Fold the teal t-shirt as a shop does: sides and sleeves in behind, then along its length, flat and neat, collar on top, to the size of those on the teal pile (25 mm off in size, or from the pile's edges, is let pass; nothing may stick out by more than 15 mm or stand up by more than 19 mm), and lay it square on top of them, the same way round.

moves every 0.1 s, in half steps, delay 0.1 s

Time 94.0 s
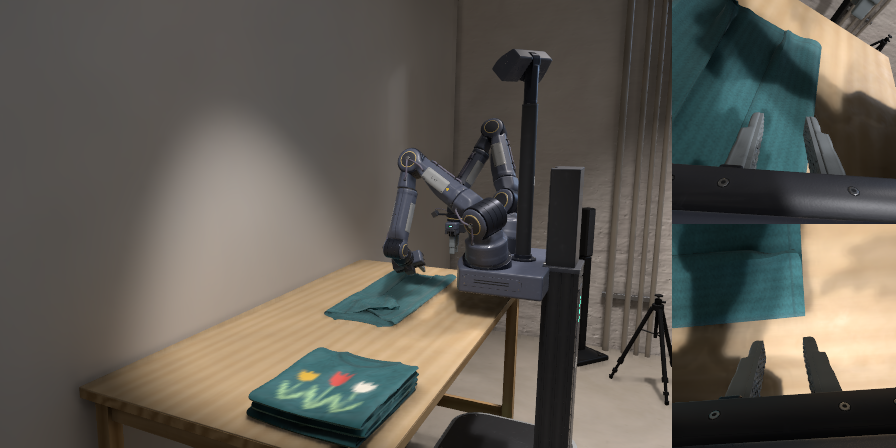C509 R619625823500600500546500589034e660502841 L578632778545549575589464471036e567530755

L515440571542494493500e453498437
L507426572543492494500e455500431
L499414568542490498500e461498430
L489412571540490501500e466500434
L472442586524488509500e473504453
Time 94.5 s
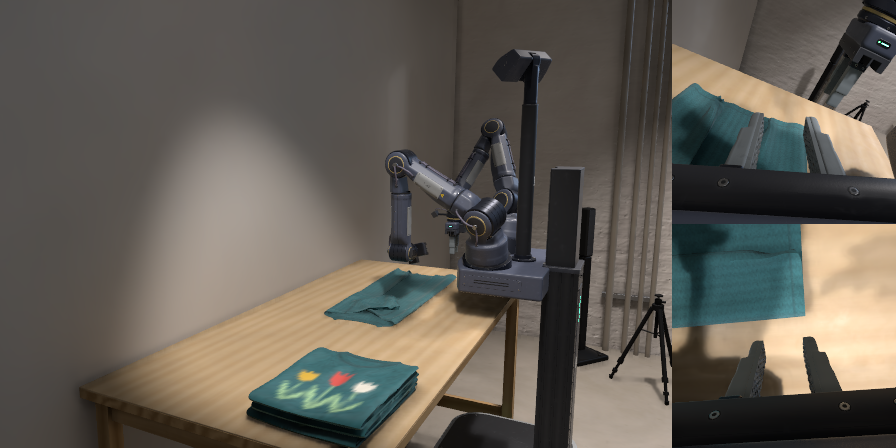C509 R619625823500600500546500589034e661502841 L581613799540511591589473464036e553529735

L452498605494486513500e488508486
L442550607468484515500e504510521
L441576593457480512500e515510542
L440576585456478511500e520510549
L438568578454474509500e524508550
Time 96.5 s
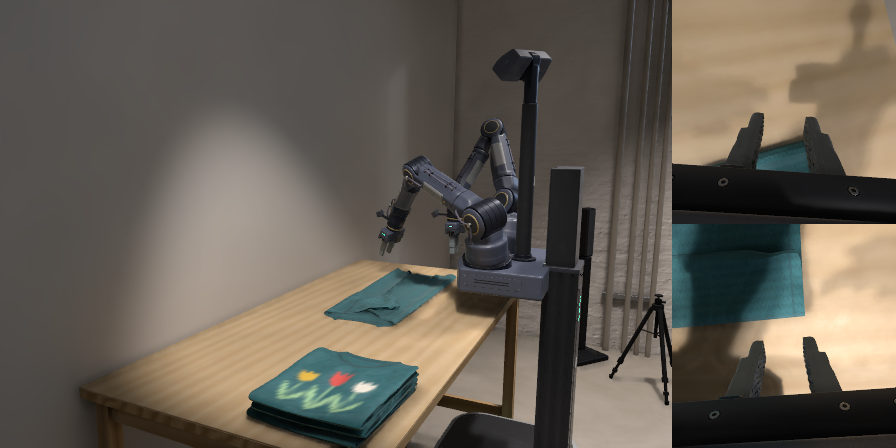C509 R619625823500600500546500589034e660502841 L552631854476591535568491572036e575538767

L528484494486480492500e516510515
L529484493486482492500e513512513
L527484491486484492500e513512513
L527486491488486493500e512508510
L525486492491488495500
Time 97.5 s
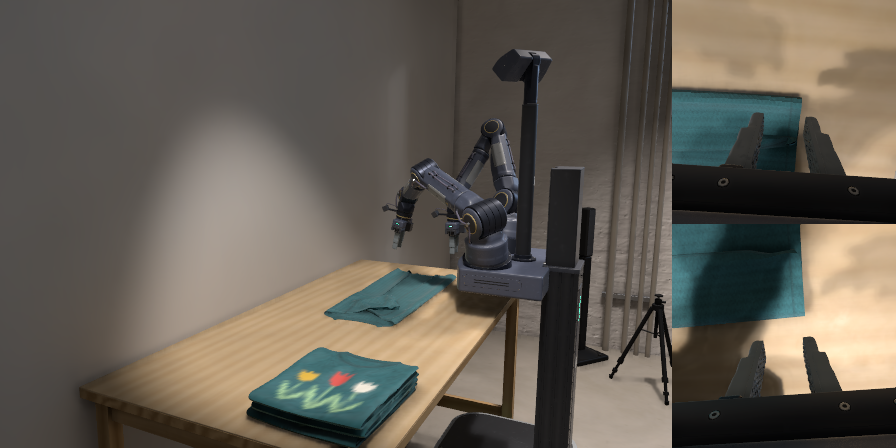C509 R619625823500600500546500589034e660502841 L564625852481598510547500588036e582540772

L502498497
hold
hold
R501522498498500496503 L498522499498498499500
R501546498496502492505 L496544499498498499503
R498558499496502489500 L493558499498500499500
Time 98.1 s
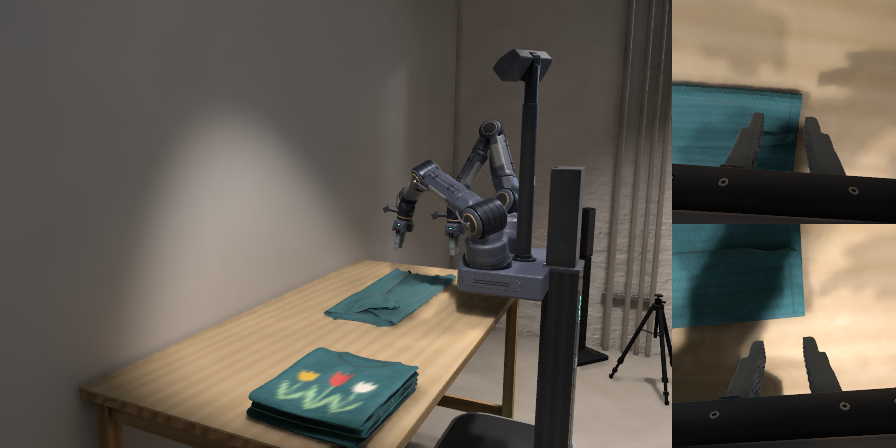C509 R619630823503600498546500589034e655506846 L564630852482598509546500589036e582544774

R498554499496500489506 L493554499500500497504
R500552497496500489500 L496552499
R500554497496500489500 L494552501
R500554497495500491500e455560533 L494554501498500499500
R500552500495500491500 L494552501
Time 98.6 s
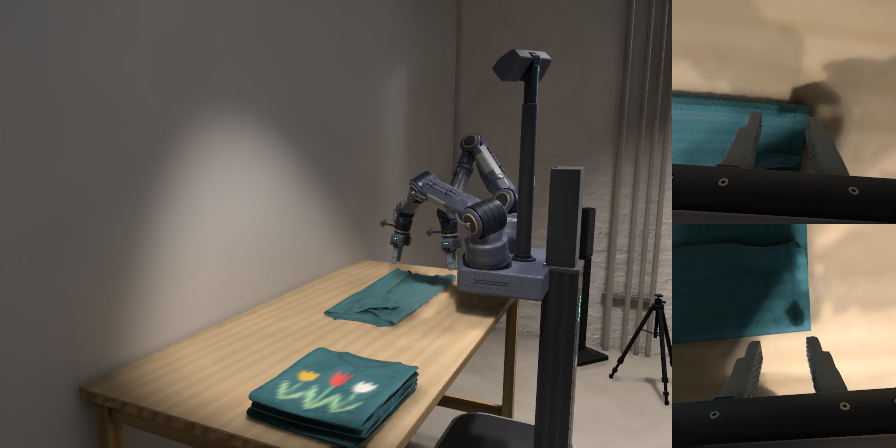C509 R619645823513599494546500589040e641520855 L562645852484598508546500589040e581555777

R500542500 L498542499
R501530498 L500530497
R501520496 L501520496
R500516497 L500514497
R501512498 L500512497
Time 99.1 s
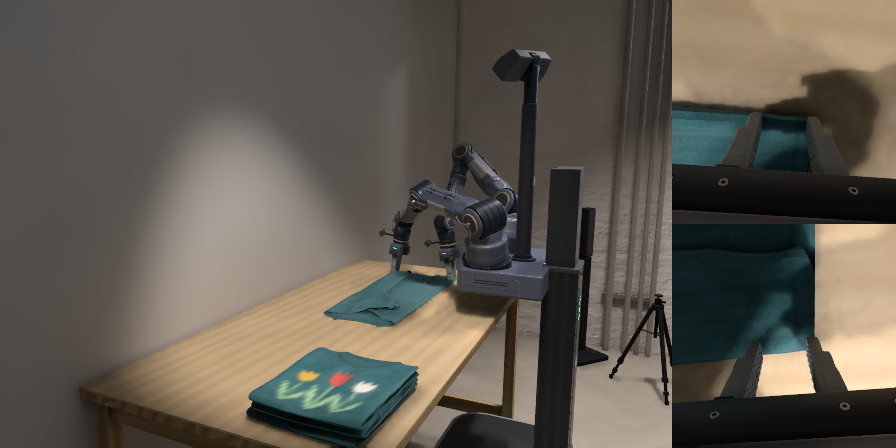C509 R619653823515599492546500589040e635528858 L561653852484598508546500589040e581561778

R501508498500500500503 L501510498
R501508498500500500503 L502508497
R501506498500500500503
hold
hold
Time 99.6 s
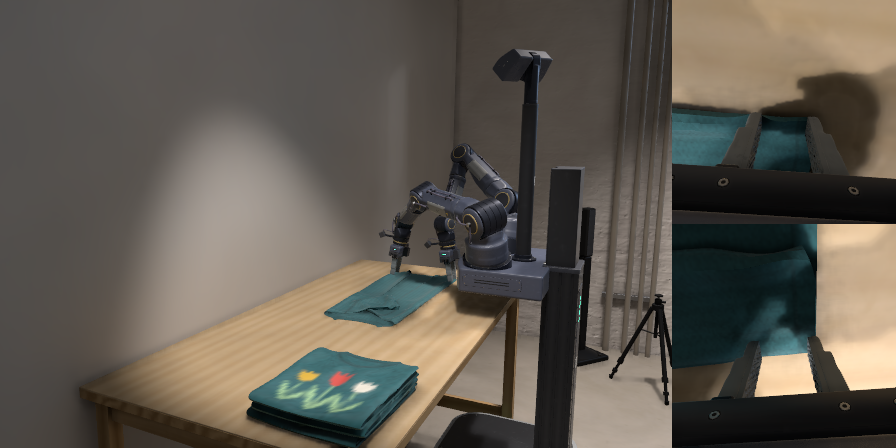C509 R619654823515599493546499589042e634528858 L561654852484598508546500589040e582562778

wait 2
R500506497500500500494 L501504496501500498497
R498506496500500500490 L499504494500500500490
R498506493 L501506493498500499490
R498506493498500499496 L501504493
R499506492 L499504492
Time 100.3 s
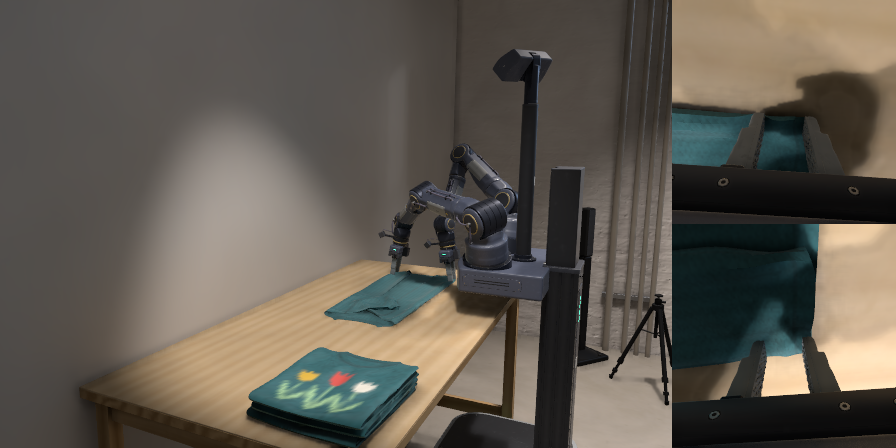C509 R618654823516598493546499589030e633528858 L561654852485599508545500589031e581561778

R499506492499500502495 L499504492500500500493
R498506490 L499504492
R498506490499500502495 L498504490500500500490
R498506490 L499504492
R499506492498500499495 L499504492500500500496
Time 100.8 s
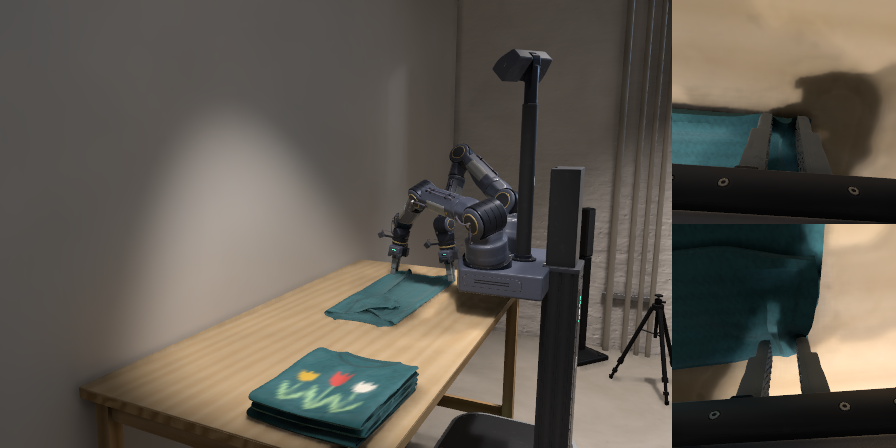C509 R618654821515599493546499589022e633528857 L560654851485599508545500589021e580560777

R499506492 L498504490
R498506490499500502494 L498504490499500502495
R498506490 L499504492
R498506493 L499504492
R498506493
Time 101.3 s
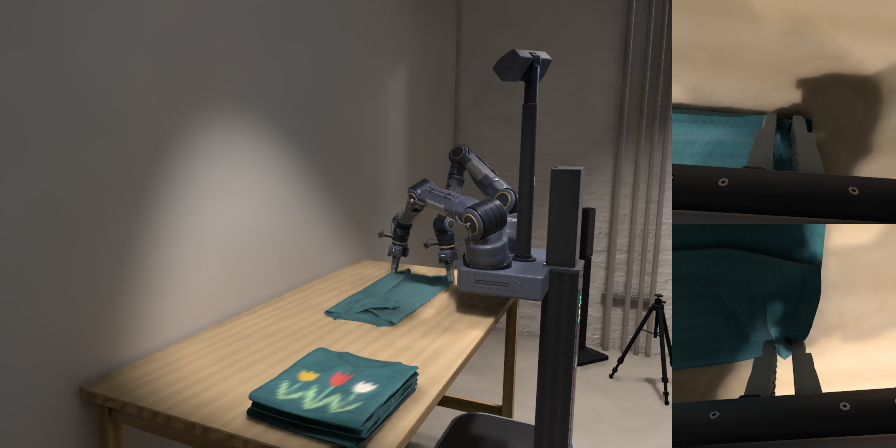C509 R617654821515599493546499589013e632528857 L560654850484598508545500589013e580559777

hold
hold
R501506496498500499493 L501504493498502499493
R501506496498500499493 L501504493498502499493
R499506494499500502493 L501504496500500500493
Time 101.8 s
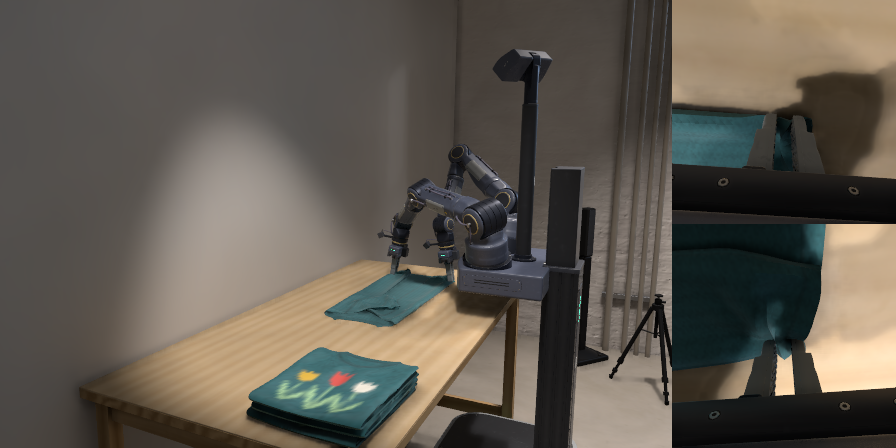C509 R617654820516598493546499589007e631529857 L560654850485599508546500589013e579559776

R501506496499500502500 L501504496
hold
hold
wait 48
R499498494 L501496493
R498488490 L499486489
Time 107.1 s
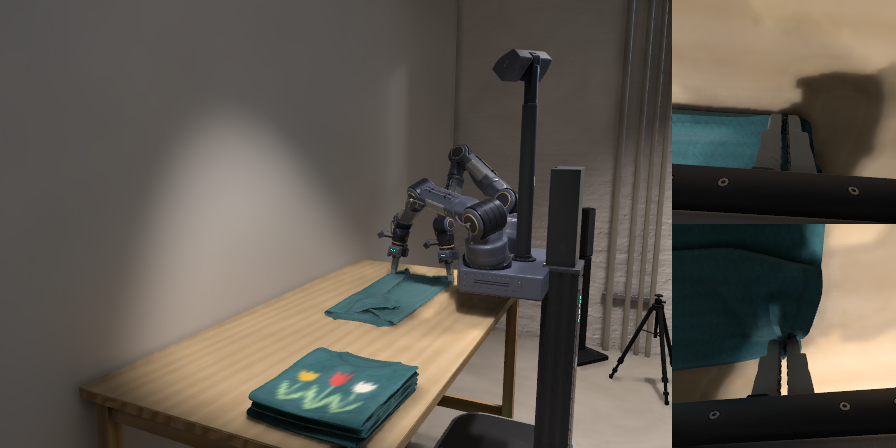C509 R617653820515599493546499589005e632529857 L560654849484598508546500589004e579559776

R495478483 L496474486e484480488
R493466479 L492464481500500500495
R490456477 L490456477
R488448473e520470488 L488446473
R487438469 L485436470
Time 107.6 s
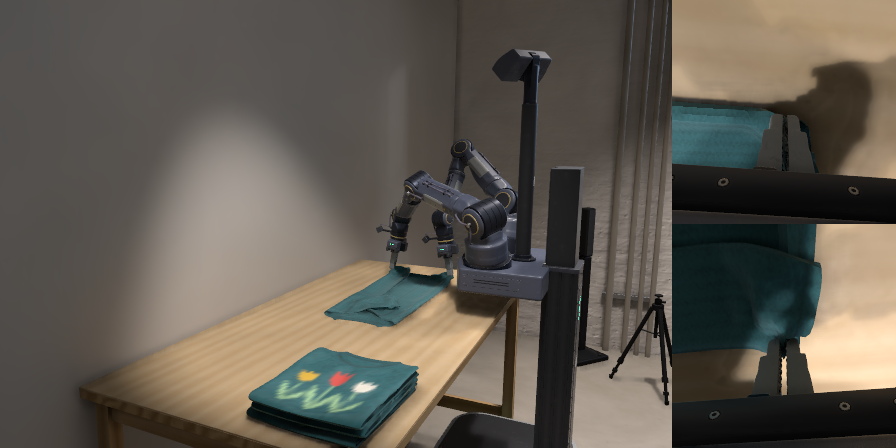C509 R615645816515599492546500589005e633523854 L558645845485598508546500589002e576551773

R485434468 L485434468
R485428465 L486426466
R486424466 L486424466
R485420468 L485420468
R485420468 L485418468
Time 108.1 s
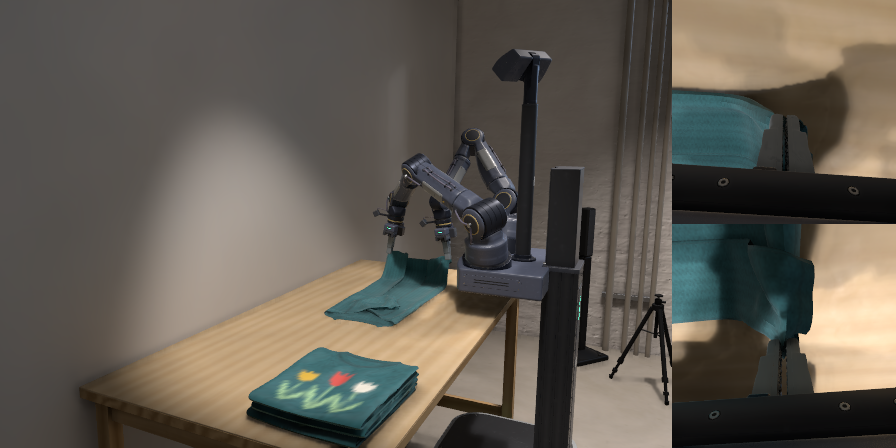C509 R610624807515599493546499589005e643510846 L553624836485598508546500589002e572532761

R485420468e536470478 L487418469
R485418470e537474479 L487418472
R489420476e536474478 L489420476
R490420477 L490420477
R491428480 L493428479
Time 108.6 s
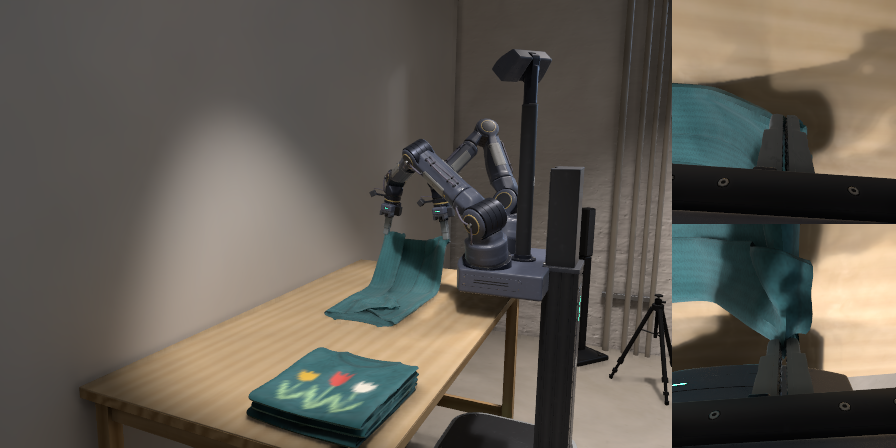C509 R607603800515599493546500589005e653501839 L550603830485599508546500589002e572520752

R491430483 L494428482
R494434485 L496432486
R497438488 L496436489
R498446490 L498444490
R498450493 L498450493
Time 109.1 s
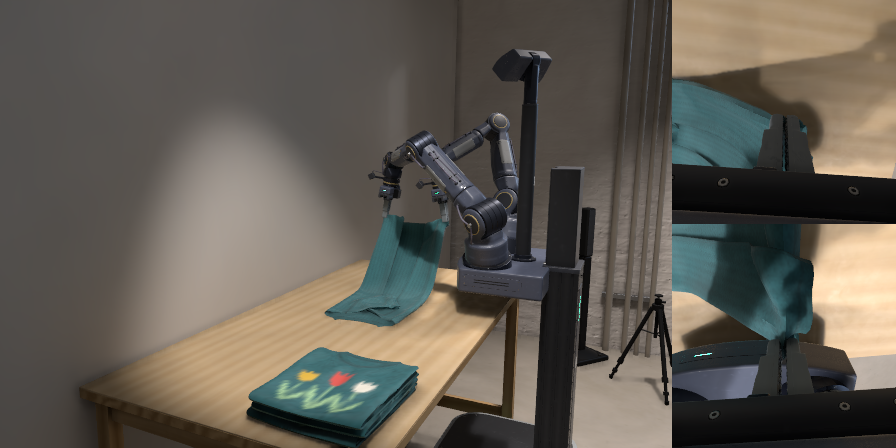C509 R605587797515599492546500589005e659498833 L548587827485599508546500589002e574515747

R499462494 L499462494
R501474496 L501474496
R501488496 L500486497
hold
R501498498
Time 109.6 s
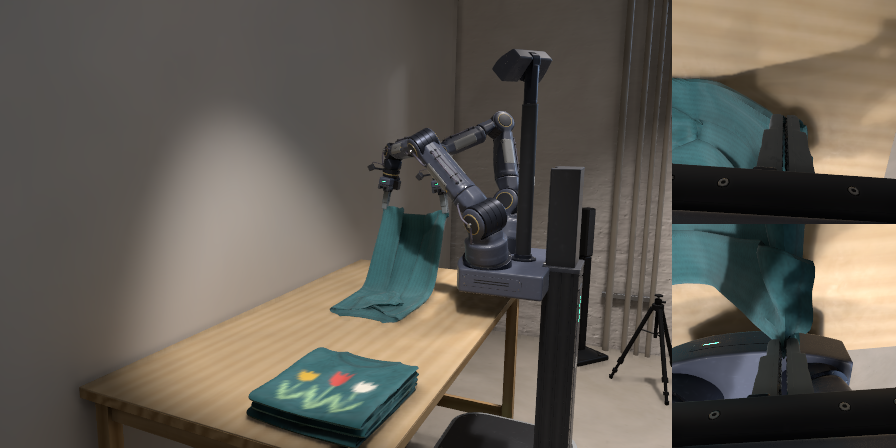C509 R605580796515599492546500589005e663496831 L548580826485599508546500589002e575513746

hold
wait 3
L501498496
hold
hold
hold
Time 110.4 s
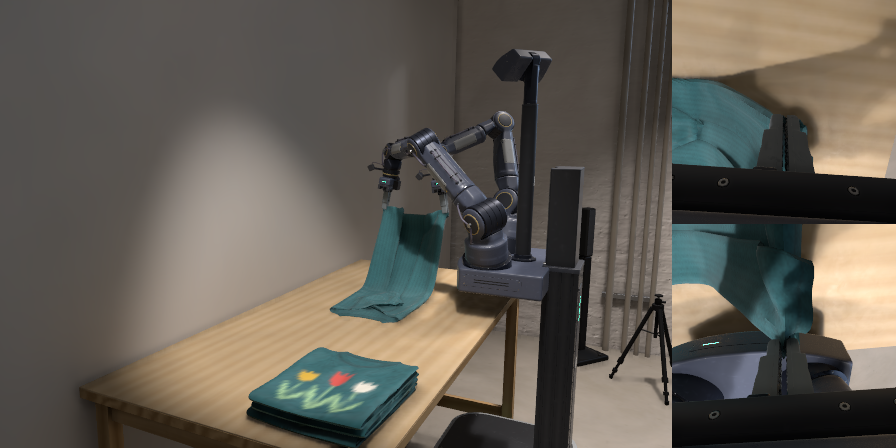C509 R605580796515599492546500589005e663496831 L548580826485599508546500589002e575513745

hold
B500504500
B500514500
B500528500
B500543500
B500553501
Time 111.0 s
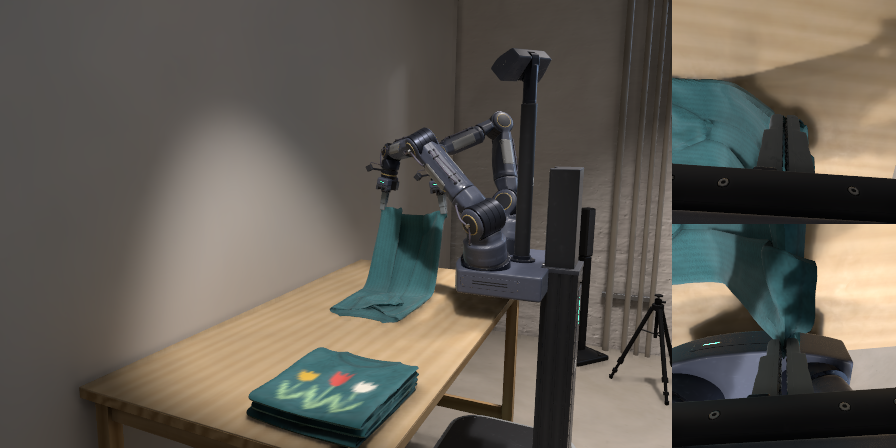C509 R600580787515599492546500589005e657496821 L543580817485599507546501589002e570513735

L501498496 B500558501
B500559500
B500555500
B500549500
B500534501
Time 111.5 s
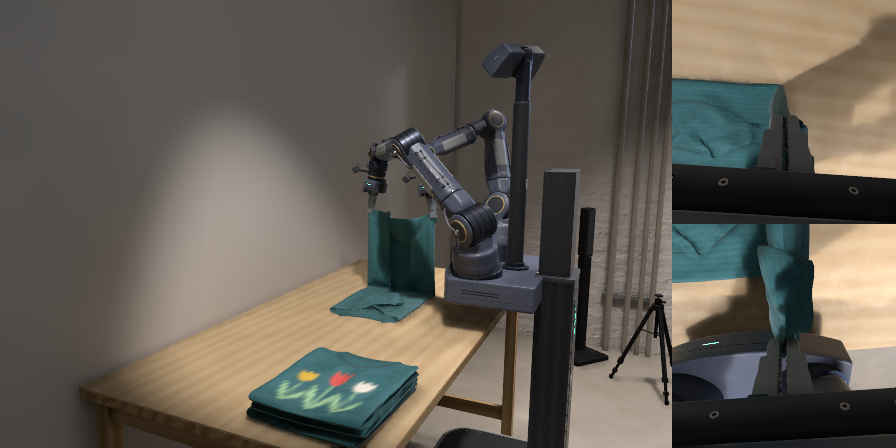C509 R587580762516599493546499589005e646496799 L530580792485599508546500589002e558513714

B500520500
hold
hold
hold
hold
